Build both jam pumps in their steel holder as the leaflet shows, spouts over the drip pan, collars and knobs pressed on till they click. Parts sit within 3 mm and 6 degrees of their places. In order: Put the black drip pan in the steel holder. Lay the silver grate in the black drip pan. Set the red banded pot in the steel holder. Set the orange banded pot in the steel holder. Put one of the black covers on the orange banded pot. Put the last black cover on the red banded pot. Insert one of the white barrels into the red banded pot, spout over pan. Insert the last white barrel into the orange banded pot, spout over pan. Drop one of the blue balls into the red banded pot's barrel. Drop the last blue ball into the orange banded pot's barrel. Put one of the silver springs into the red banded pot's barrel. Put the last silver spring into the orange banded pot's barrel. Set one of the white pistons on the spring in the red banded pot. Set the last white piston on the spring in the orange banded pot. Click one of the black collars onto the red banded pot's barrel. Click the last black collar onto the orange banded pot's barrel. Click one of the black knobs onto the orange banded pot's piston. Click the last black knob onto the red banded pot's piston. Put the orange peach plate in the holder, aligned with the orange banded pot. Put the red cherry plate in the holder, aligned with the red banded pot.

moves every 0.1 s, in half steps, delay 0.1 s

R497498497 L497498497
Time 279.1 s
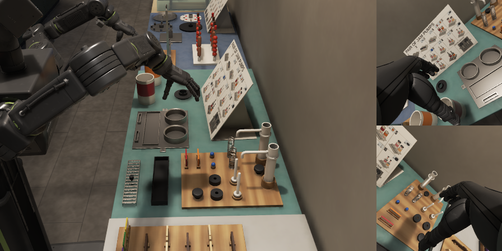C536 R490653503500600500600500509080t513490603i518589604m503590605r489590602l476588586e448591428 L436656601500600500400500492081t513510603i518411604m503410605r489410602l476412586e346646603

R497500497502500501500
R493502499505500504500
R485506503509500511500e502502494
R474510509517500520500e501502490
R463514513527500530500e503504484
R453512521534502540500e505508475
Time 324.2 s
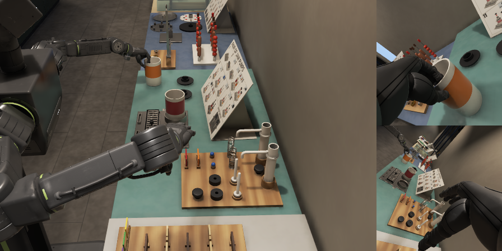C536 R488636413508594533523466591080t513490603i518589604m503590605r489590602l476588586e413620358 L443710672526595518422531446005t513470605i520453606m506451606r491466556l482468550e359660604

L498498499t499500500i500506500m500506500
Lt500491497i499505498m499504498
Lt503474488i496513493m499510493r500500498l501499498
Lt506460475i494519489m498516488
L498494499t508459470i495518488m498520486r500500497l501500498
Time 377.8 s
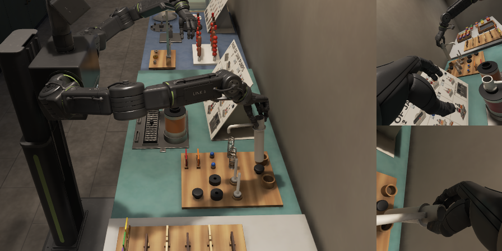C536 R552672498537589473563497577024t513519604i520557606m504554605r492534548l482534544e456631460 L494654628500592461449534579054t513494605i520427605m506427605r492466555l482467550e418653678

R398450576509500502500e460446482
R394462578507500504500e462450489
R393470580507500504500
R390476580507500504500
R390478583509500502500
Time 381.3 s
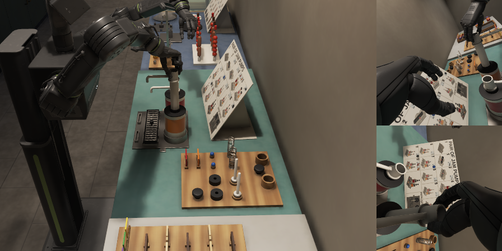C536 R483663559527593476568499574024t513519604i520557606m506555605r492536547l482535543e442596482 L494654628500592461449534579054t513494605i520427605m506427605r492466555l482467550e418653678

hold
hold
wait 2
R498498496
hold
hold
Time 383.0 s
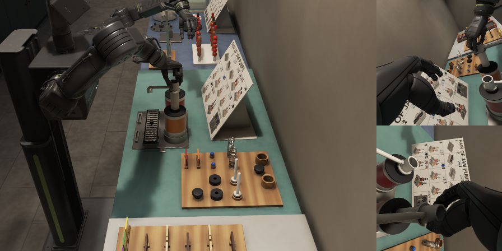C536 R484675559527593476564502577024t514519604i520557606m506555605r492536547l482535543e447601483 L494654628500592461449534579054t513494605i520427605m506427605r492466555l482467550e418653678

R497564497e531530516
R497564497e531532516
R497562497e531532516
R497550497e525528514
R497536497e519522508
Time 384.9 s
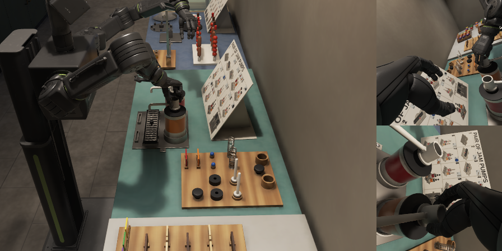C536 R484694559527593476564501577031t512515605i520560606m506558605r492536547l482535543e456609488 L494654628500592461449534579054t513494605i520427605m506427605r492466555l482467550e418653678

Rt500495500r500499505l501498504
Rr500499503l500499503
Rr500500502l501498503
Rr500500502l500500504
Rt500501500i500500499
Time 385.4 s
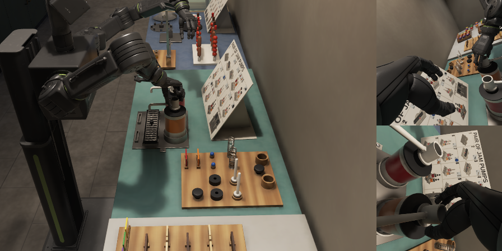C536 R483693559527593476564501577046t512510605i520569606m506568605r492534552l482532548e456609488 L494654628500592461449534579054t513494605i520427605m506427605r492466555l482467550e418653678

Rr500500502
Rr500500502
hold
R498496499
R498476499r500500501
R504458493502500501500
R525472471506500505500
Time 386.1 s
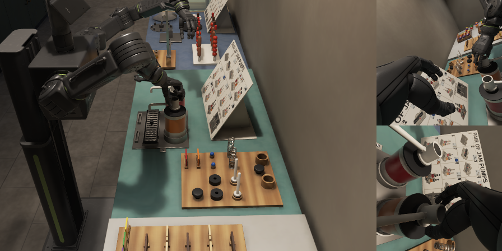C536 R484692559526593476564502577045t512511605i520569605m506568605r492534555l482533550e455608487 L494654628500592461449534579054t513494605i520427605m506427605r492466555l482467550e418653678

R550506448512502510500e499522436
R571542429514504514500
R580564421515504516500e517574418
R581572420515506516500e520602409
R580576418517506517500e515614411
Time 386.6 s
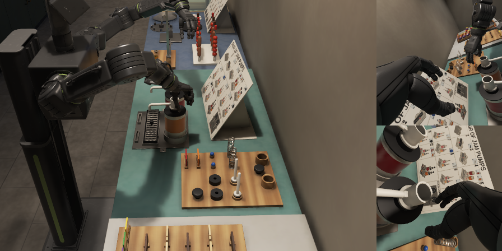C536 R496696548517597484565501576045t512511605i520569605m506568605r492534555l482533550e456619471 L494654628500592461449534579054t513494605i520427605m506427605r492466555l482467550e418653678

R578576417515506516500e509612424
R578576417517504514500e504596443
R580574418517504514500e502592457
R575572424515504513500e502584470
R556568443512504510500e504568485
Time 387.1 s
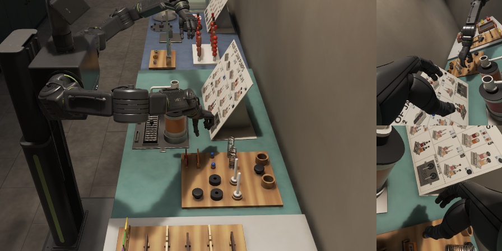C536 R513713531504600496568500574045t512511605i520569605m506568605r492534555l482533550e457640458 L494654628500592461449534579054t513494605i520427605m506427605r492466555l482467550e418653678

R534558463508504506500e508552499
R516538482
hold
hold
hold
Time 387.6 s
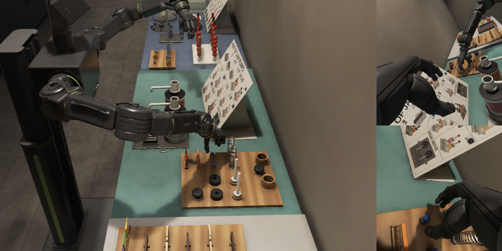C536 R519723525500600500569500572045t512511605i520569605m506568605r492534555l482533550e458647458 L494654628500592461449534579054t513494605i520427605m506427605r492466555l482467550e418653678

hold
hold
hold
R497498500
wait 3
R496514499t500505500i500495500m499495500
R496528499
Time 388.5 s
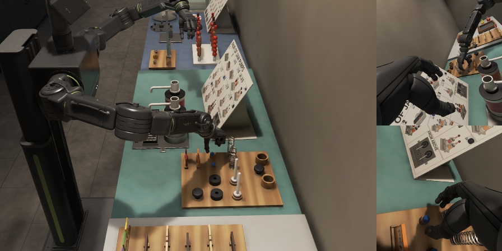C536 R519723525500600500569500572045t512511605i520568605m506568605r492534555l482533550e458647458 L494654628500592461449534579054t513494605i520427605m506427605r492466555l482467550e418653678

R496538499t500505500i500495500m500495500
R497538497t500505500i500496500m500495500
R497526497t500504500i500496500m500495500
R496514499t500505500i500496500m500495500
Rt500505500i500496500m500495500
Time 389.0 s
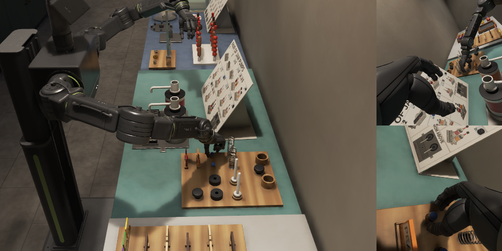C536 R519730525500600500569500572029t512518605i520561605m505559605r492534555l482533550e459650459 L494654628500592461449534579054t513494605i520427605m506427605r492466555l482467550e418653678

Rt500505500i500496501m500495500
Rt500505500i500496501m500495500
Rt500505500i500495500m500495500
Rt500505500i500493500m500495500
Rt500506500i500493500m500495500
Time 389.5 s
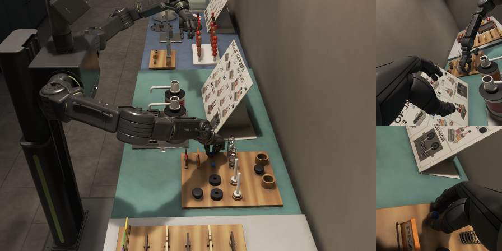C536 R519730525500600500569500572016t512525605i520555606m505552605r492534555l482533550e459650459 L494654628500592461449534579054t513494605i520427605m506427605r492466555l482467550e418653678

Rt500500499i500493500m500494500
Rt500500499i500493499m500500499
R498500499t500505499i499497499m500498499
Rt501512498i499498499m500496498r500500499
Rt501515496i499497498m500495498r500500497l501500498
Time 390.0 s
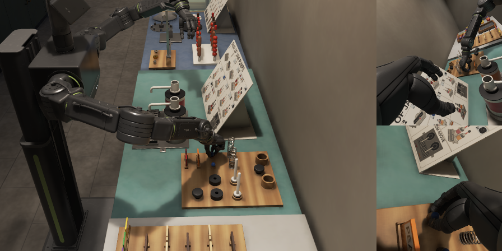C536 R519730525500600500569500572010t512525605i520547606m505549606r492534555l482533550e459650459 L494654628500592461449534579054t513494605i520427605m506427605r492466555l482467550e418653678

Rt501513496
Ri499495498m499494497
R498496499t501511497r500500498l500500498
R498482499r500500498
R498464499
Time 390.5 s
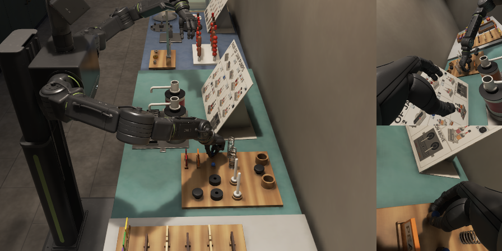C536 R519730525500600500569500572008t513527605i521548605m505549606r492534552l482533547e459650459 L494654628500592461449534579054t513494605i520427605m506427605r492466555l482467550e418653678

R497452500m500494498r500500498l500500498
R496452499e495474496
R496466499
Rr500501498l500501498
R498494499
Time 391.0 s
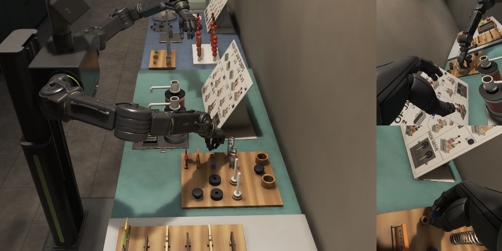C536 R519722525500600500569500572008t513528605i521548605m505550606r492534550l482533545e458646457 L494654628500592461449534579054t513494605i520427605m506427605r492466555l482467550e418653678

hold
hold
R492482509500498500500r499501499l500501500
R483464523500496500500
R469446549500494500500
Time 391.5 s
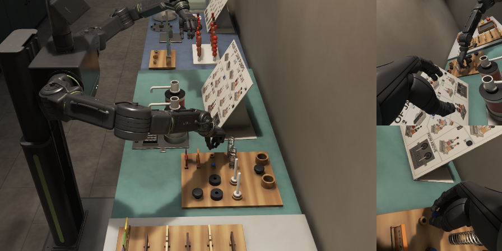C536 R519721525500600500569500572008t513528605i521548605m505550606r492535548l482535543e458645457 L494654628500592461449534579054t513494605i520427605m506427605r492466555l482467550e418653678

R456438573500492500500
R448432589500490500500e513454537
R445430595500490500500t501513496i498494498m500493497e515454544
R444430597500488500500t501514496i498493498m500492497l500500499e514452549
R441430597500488500500e513454553
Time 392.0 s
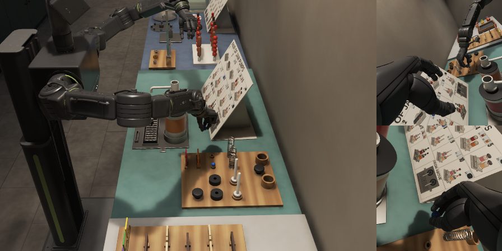C536 R509706542500600500564500577008t513528605i520548605m505549606r491536547l482535543e460635465 L494654628500592461449534579054t513494605i520427605m506427605r492466555l482467550e418653678

R441434597502488501500m500492496e513456559
R440438599502490501500
R440442601502490501500
R439444603500490500500
R439448606500488500500
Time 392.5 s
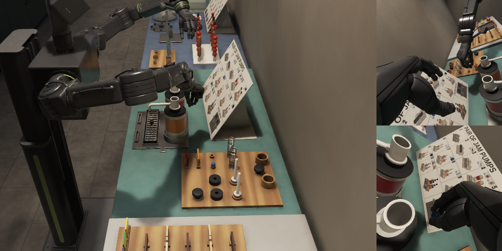C536 R497693564500600500558500582008t513527605i520547606m505549606r491536547l481535543e462626478 L494654628500592461449534579054t513494605i520427605m506427605r492466555l482467550e418653678

R439450606500488500500e505468583
R439452603503490500500e501470585
R441456597503490500500t500511497i499495499m500494498e498474582
R454476576
R467496551502494501500i499495498
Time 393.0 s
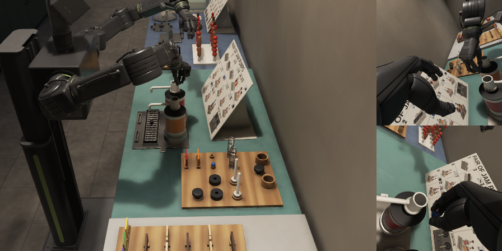C536 R486683585500600500552500586008t513527605i520547606m505549606r491536547l481535543e463620493 L494654628500592461449534579054t513494605i520427605m506427605r492466555l482467550e418653678

R482506524
hold
R497500500501500498500
hold
hold
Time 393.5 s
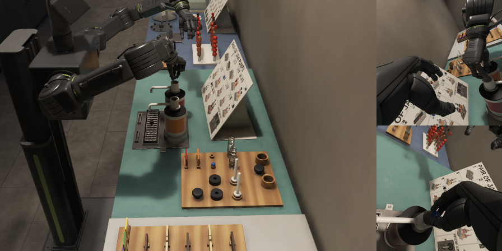C536 R482683592500600500549500587008t512527605i521547606m506549606r491536547l481535543e463620499 L494654628500592461449534579054t513494605i520427605m506427605r492466555l482467550e418653678

R500510497
R501520496
R501520496
hold
R498502499
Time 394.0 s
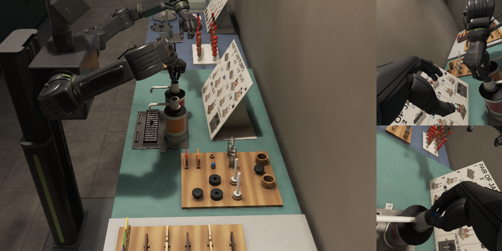C536 R482686592500600500550500587008t512527605i521547606m506549606r491536547l481535543e464621499 L494654628500592461449534579054t513494605i520427605m506427605r492466555l482467550e418653678

Rt502511497m499493497l501500501
hold
Rt501509498i499497499m500495498
Rt500503499i500499499m500499499l500500499
Rt499500500i500501500m501501500
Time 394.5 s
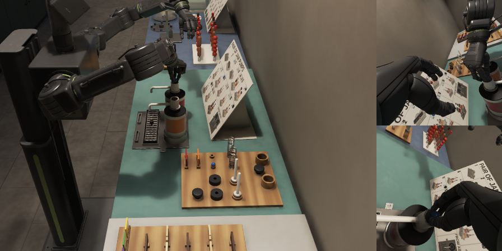C536 R482686592500600500550500587009t513527605i521547606m505549606r491536547l482535543e464621499 L494654628500592461449534579054t513494605i520427605m506427605r492466555l482467550e418653678

R497496497t499499500i500501500m500502500
Rt500498500i500502500m500502500
Rt500498500i500502500m500502500
Rt500495500i500507500m500505500r500499501l500499501
Rt500491499i499511500m500509499r500498503l500498504
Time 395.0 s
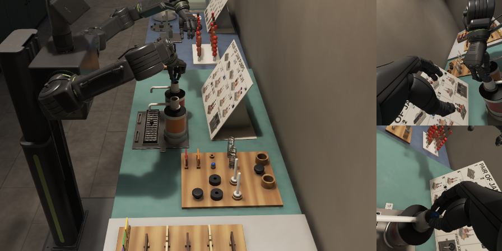C536 R482686592500600500550500587014t512524605i521550606m505552606r491536547l482535542e464621499 L494654628500592461449534579054t513494605i520427605m506427605r492466555l482467550e418653678

Rt500493499i499510500m500509499r500499505l500499503
Rl501499505
Rm500502500r500500502
Rt501500500r500500502l501499503
hold
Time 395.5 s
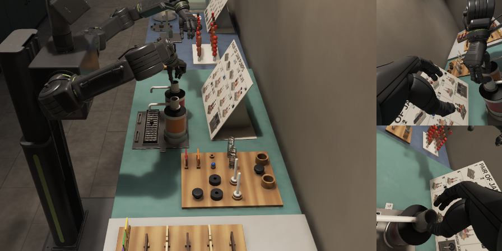C536 R482686592500600500550500587032t512517604i520561606m505562605r491534552l482533548e464621499 L494654628500592461449534579054t513494605i520427605m506427605r492466555l482467550e418653678

Rr500500502l500500501
R500498497r500500502l500500501
R506492487500502500500
R513488472500506500500
R529500444500510500500
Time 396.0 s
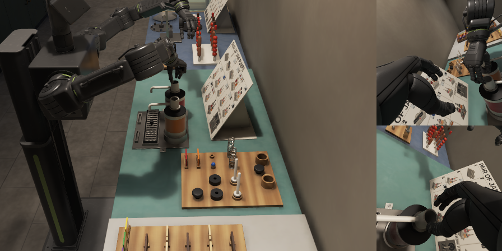C536 R483685591500600500550500587032t513517604i520561606m505562605r491534555l482533550e464621497 L494654628500592461449534579054t513494605i520427605m506427605r492466555l482467550e418653678

R546520418500514500500e500508442
R559536400500518500500e499516431
R565542393500520500500e497522429
R564546391500520500500e496528428
R564546391498520499500e494530430
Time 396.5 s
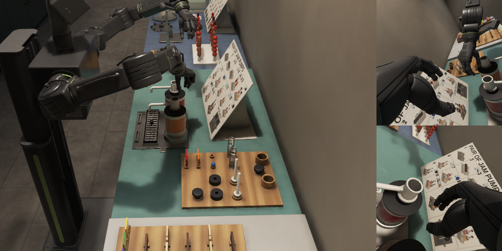C536 R494691573500600500560500580032t513517605i520561606m505562605r491534555l482533550e463624482 L494654628500592461449534579054t513494605i520427605m506427605r492466555l482467550e418653678

R564546391498520499500e493532434
R562546390497520500500e491532437
R556546388500520500500e487532439
R550548385500520500500e484532439
R542550383500520500500e479532438
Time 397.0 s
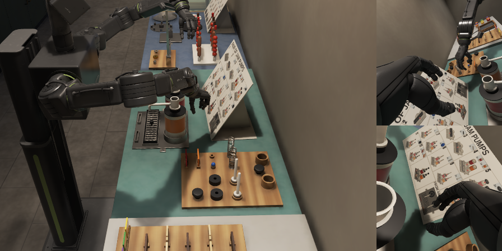C536 R508701549500600500571500570032t513517605i520561606m505562605r491534555l482533550e460631468 L494654628500592461449534579054t513494605i520427605m506427605r492466555l482467550e418653678

R536552381498520499500e478534439
R530554381498520499500
R530554381498520499500e472552437
R529554383500520500500
R526552389500518500500
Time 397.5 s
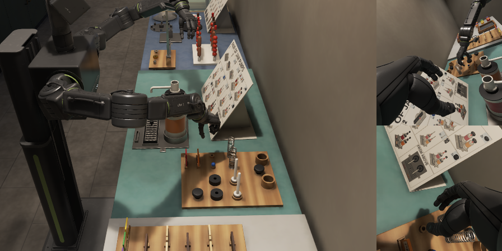C536 R515711527500600500580500560032t513517605i520561606m505562605r491534555l482533550e456637457 L494654628500592461449534579054t513494605i520427605m506427605r492466555l482467550e418653678

R520550415500514500500
R510548445
R504534474498504499500
hold
hold
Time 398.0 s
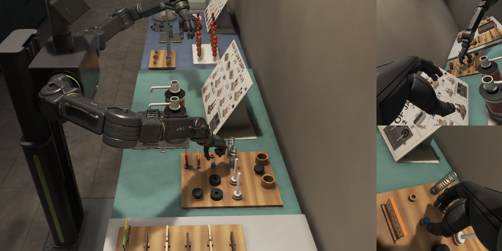C536 R519722510500600500585500553032t513517605i520561606m505562605r491534555l482533550e452646450 L494654628500592461449534579054t513494605i520427605m506427605r492466555l482467550e418653678

hold
hold
R498514499t500505500i500494500m500495500
R498528499
R497540497500502500500t500505500i500494500m500495500
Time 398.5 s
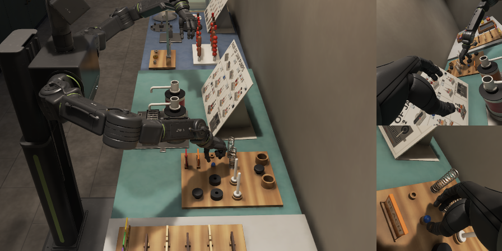C536 R519724510500600500585500552027t513519605i520558606m505559605r491534555l482533550e452646450 L494654628500592461449534579054t513494605i520427605m506427605r492466555l482467550e418653678

R496540499t500504500i500494500m500495500
R497528500t500504500i500494500m500495500
Rt500504500i500493500m500495500
Rt500504500i500493500m500494500
Rt499500500i500493500m500495500
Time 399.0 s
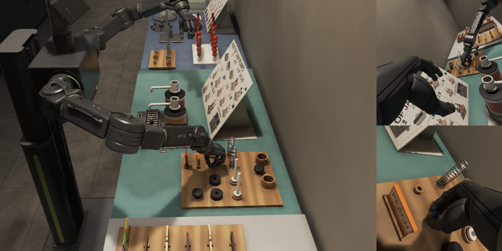C536 R519730510500600500586500552012t513525605i520549606m505551606r491534555l482533550e453650451 L494654628500592461449534579054t513494605i520427605m506427605r492466555l482467550e418653678

Ri500498499m500494500
Rt500504499i499496498m500498499
R497500497t501510497i498494497m500498498r500500499l500500499
Rt502515496i499494497m499496497r500500497l501500498
Rt502516495i499495497
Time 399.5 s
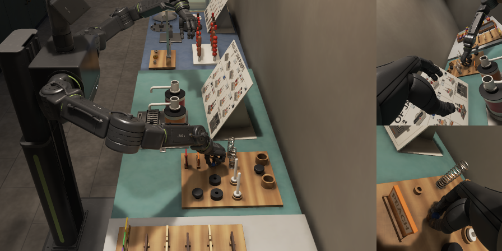C536 R519730510500600500586500552009t512525604i520544606m505548605r491534554l482533549e453650451 L494654628500592461449534579054t513494605i520427605m506427605r492466555l482467550e418653678

Rt502511497i499497498m500497498r500500498l501501498
Rt503510497i499497498r500500498l501500498
R498496499i499497498m500496498r500500498l500500498
R498482499r500500498l500500498
R498464499e492496491
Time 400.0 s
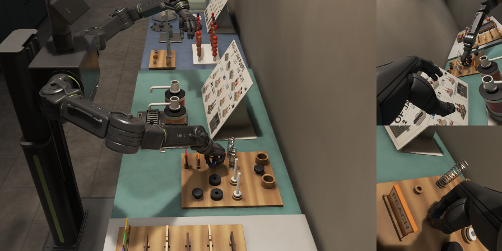C536 R519730510500600500586500552008t512525604i520544606m505548605r492534551l482533546e453650450 L494654628500592461449534579054t513494605i520427605m506427605r492466555l482467550e418653678

R497452500t503511497m500497499r500500498l500501498e489490488
R496452499e491488489
R496468499e495488496
R498482499t504511497i499497498r500501499l500501499e498494499
Re503496505
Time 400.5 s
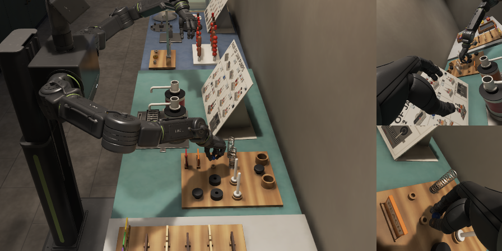C536 R519722510500600500586500552008t512525604i520544606m505548605r492534548l482534544e451648448 L494654628500592461449534579054t513494605i520427605m506427605r492466555l482467550e418653678

Le504500498
hold
Ri499497498r500501499
hold
R497496500
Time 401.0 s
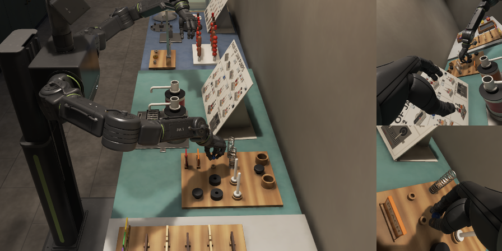C536 R519722510500600500586500552008t512525604i520544606m505548605r492536547l482535543e451647449 L494654628500592461449534579054t513494605i520427605m506427605r492466555l482467550e418653678

R492482509
R483462520
R466444540
R452432559
R442424574t503512497i499496498
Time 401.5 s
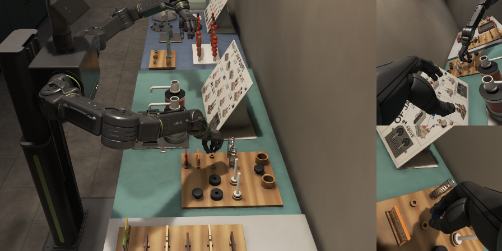C536 R516715514500600500586500552008t512525604i520544606m505548605r492536547l482535543e450645448 L494654628500592461449534579054t513494605i520427605m506427605r492466555l482467550e418653678

R439420582t504514497i498496498m500496499
R436422582t504515496i498495497
R434424583i498495497m500495498
R433428585t503514496i499495497e518452541
R431430588502498501500i499495497e520450548
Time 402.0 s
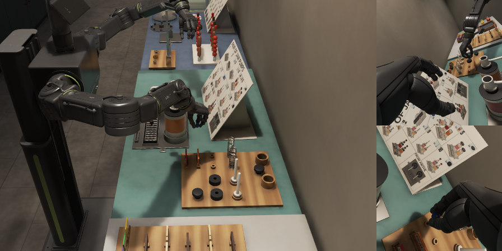C536 R502697534501600500586500551008t513525605i520544606m505548605r492536547l482535543e453635454 L494654628500592461449534579054t513494605i520427605m506427605r492466555l482467550e418653678

R429436589e522450558
R429438592e522452563
R429444589e521452571
R434448583
R447470565
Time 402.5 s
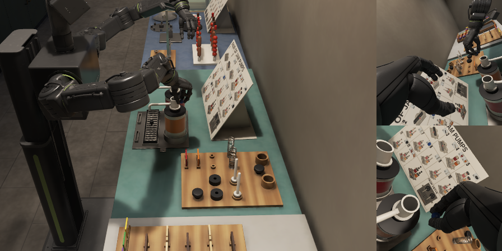C536 R488685552500600500585500552008t513525605i520544606m506548605r492536547l482535543e456626464 L494654628500592461449534579054t513494605i520427605m506427605r492466555l482467550e418653678

R462492544
R481504523
hold
hold
R497500497
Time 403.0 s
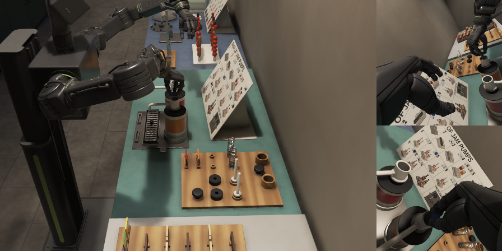C536 R483683560500600500585500552008t513525605i520544606m506548605r492536547l482535543e459622473 L494654628500592461449534579054t513494605i520427605m506427605r492466555l482467550e418653678

hold
R497502497
R501510496
R502518494500502500500
R501516496
R498508496
R497502497
